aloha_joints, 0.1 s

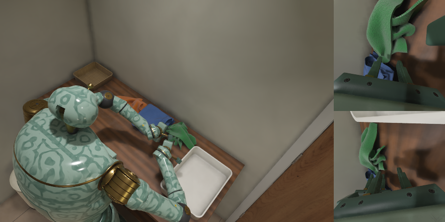R joints 34 43 -55 116 34 -70 -26, 507 -160 59, 67 23 -70, -66 -24 -71, 42. L joints 85 -9 -120 64 57 -70 34, 594 -72 42, 71 -1 -71, -71 0 -71, 41. Torso joints 318. Base. Camera -182 -524 1249, 57 34 -75, 61 -79 10
[1.481, -0.165, -2.091, 1.115, 0.991, -1.223, 0.588, 0.37, 0.595, 0.752, -0.955, 2.028, 0.600, -1.224, -0.448, 0.38, 0.318, 0.000, 0.000, 0.000]

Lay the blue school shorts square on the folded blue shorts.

[1.472, -0.168, -2.093, 1.096, 0.984, -1.209, 0.579, 0.37, 0.595, 0.752, -0.954, 2.028, 0.601, -1.223, -0.447, 0.38, 0.318, 0.000, 0.000, 0.000]
